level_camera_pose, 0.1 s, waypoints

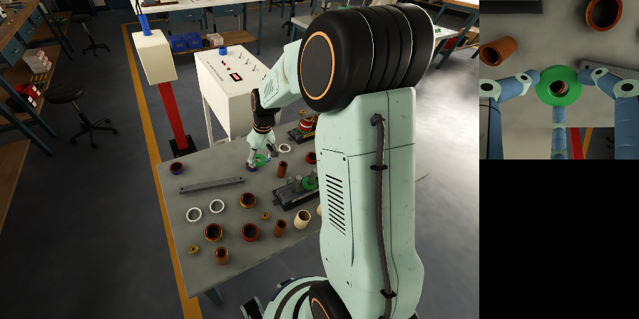R 72 571 493, -1 100 0, -100 -1 9, 52, tips 0 -34 146, 30 17 146, -30 17 146. Base. Camera 709, 0 76 65, 100 0 0
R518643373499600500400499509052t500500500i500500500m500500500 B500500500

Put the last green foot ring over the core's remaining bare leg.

R529637367500600499400500509038t500512497i484491494m514491495 B499500500
